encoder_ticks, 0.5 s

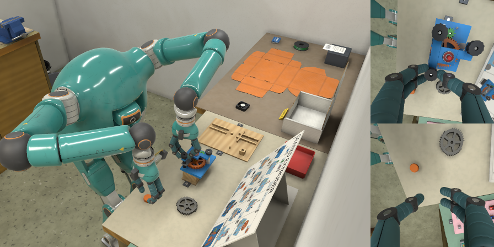R joints 123 81 -87 112 109 -87 59, 461 -242 980, -1 0 -100, 100 -6 -1, 29, tips 0 -24 145, 12 22 146, -12 23 146. L joints 136 38 -94 95 -64 77 94, 446 -31 972, -1 0 -100, 97 24 -1, 15, tips 0 17 146, 12 -15 146, -12 -17 147. Torso joints 411. Base. Camera 937 -683 1783, -46 62 -64, 80 61 1
3446,2974,1055,3318,3285,1057,2722,29,0,-24,145,12,22,146,-12,23,146,3597,2485,978,3129,1317,2929,3117,15,0,17,146,12,-15,146,-12,-17,147,411,0,0,2048

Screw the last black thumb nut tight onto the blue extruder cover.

3448,2975,1056,3319,3286,1055,2722,30,0,-24,145,12,23,146,-12,23,146,3542,2481,1057,3122,1267,2986,2477,1,0,4,141,12,-7,143,-12,-6,143,410,0,0,2048
